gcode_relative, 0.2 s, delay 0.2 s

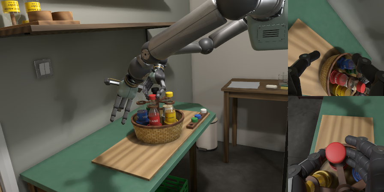R 562 208 261, -3 72 -69, 100 4 0, 30, tips 0 -25 144, 23 25 147, 0 23 145, -23 26 147. L 612 437 303, 67 -38 -64, 22 -71 66, 58, tips 0 38 145, 23 -101 131, 0 -37 147, -23 -102 129. Camera 106 1218 564, 43 -86 -26, -90 -42 -9

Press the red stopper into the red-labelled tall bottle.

T1 G91 G1 X0.1 Y0.1 Z0.0 A0.0 B0.0 C0.0 S68.3
T1 M100 (thumb) 0.0 1.8 0.2
T1 M100 (middle) 0.0 5.5 -0.2
T2 G91 G1 X0.0 Y0.1 Z0.0 A0.0 B0.0 C0.0 S58.4
